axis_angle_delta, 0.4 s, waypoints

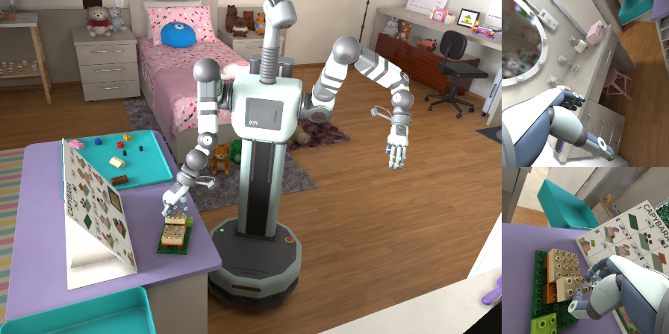R 560 -230 858, 2 -2 -100, 78 -62 3, 16, tips 14 19 91, 14 58 92, 5 37 53, -8 36 47. L 324 460 1040, 0 0 -100, -100 0 0, 81, tips 13 10 103, 18 -89 104, 3 -90 105, -11 -90 102. Base. Camera 1516 100 1688, -84 -8 -53, -14 99 6

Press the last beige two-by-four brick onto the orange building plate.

right position: 0.0 -0.1 -1.7; rotation: 0.98 -0.20 0.00 0.4; gripper: 0.1; thumb: 0.0 0.4 -0.2; index: 0.1 -0.6 -0.2; middle: 0.0 0.0 0.1; ring: 0.0 0.0 0.0
left position: 0.0 0.0 0.0
base: 0.0 0.0 0.0
